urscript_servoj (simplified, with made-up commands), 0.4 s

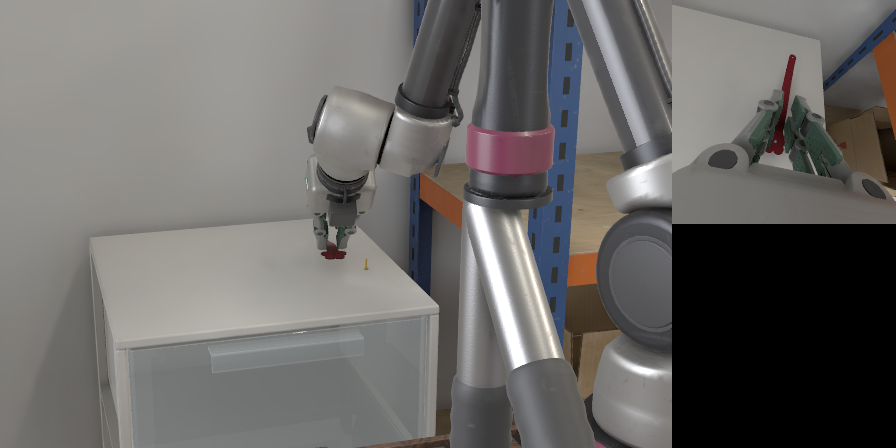R joints -21 24 135 -132 28 157, 820 91 53, 70 -11 -71, -15 -99 0, 14. Camera -543 482 503, 92 -27 -30, -28 -96 0
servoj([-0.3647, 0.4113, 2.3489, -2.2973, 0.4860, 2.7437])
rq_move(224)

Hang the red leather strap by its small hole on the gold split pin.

servoj([-0.3331, 0.4056, 2.3530, -2.3760, 0.4679, 2.7724])
rq_move(228)
